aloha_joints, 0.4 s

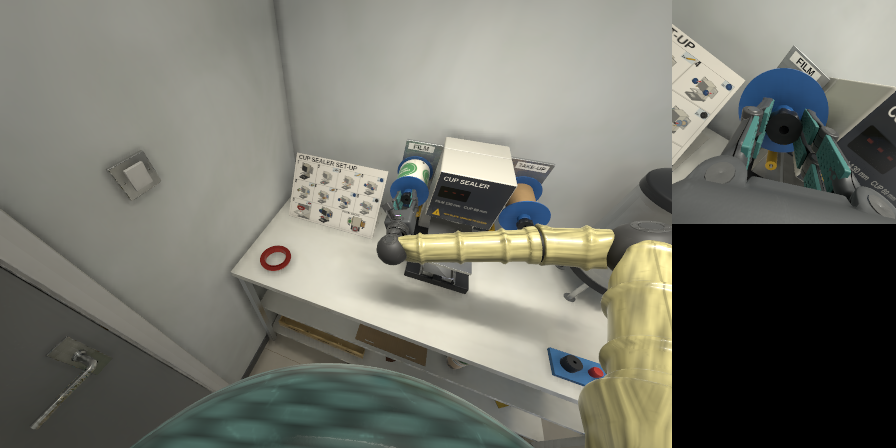R joints 82 44 70 120 -17 97 87, 792 -187 300, 96 -29 0, -27 -88 38, 38. Torso joints 773. Base. Camera 131 4 843, 70 5 -72, 7 -100 0
[1.426, 0.763, 1.213, 2.092, -0.295, 1.697, 1.515, 0.34, 0.773, 0.000, 0.000, 0.000]

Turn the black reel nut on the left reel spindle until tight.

[1.224, 0.801, 1.459, 2.095, -0.390, 1.636, 2.241, 0.31, 0.770, 0.000, 0.000, 0.000]
